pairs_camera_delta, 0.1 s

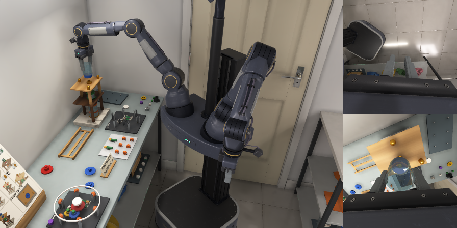R -501 -281 1820, -2 83 56, 46 -49 74, 57. L 215 238 1158, -1 83 56, -35 52 -78, 22. Base. Camera 1165, 2 -83 -56

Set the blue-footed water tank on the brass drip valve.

R: position x=+0 y=+1 z=+2 grip=-6 | L: position x=+0 y=+0 z=+0 rotation rx=+0.0 ry=+0.0 rz=+0.0 | base forward=+0 left=+0 turn_left=+0.0
